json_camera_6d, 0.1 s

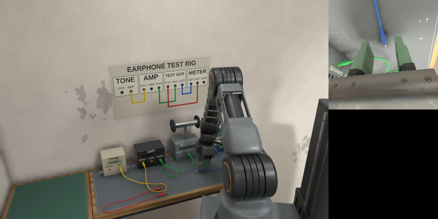R 187 247 1204, -6 93 37, 15 38 -91, 40. Base. Camera 1526, -3 -92 -38
{"arm": {"position": [0.187, 0.247, 1.204], "rotation": [0.987, -0.005, 0.161, 0.151, 0.377, -0.914], "gripper": 0.040}, "base": [0.000, 0.000, 0.000]}

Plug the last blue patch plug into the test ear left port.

{"arm": {"position": [0.188, 0.250, 1.206], "rotation": [0.987, -0.005, 0.160, 0.149, 0.378, -0.914], "gripper": 0.040}, "base": [0.000, 0.000, 0.000]}
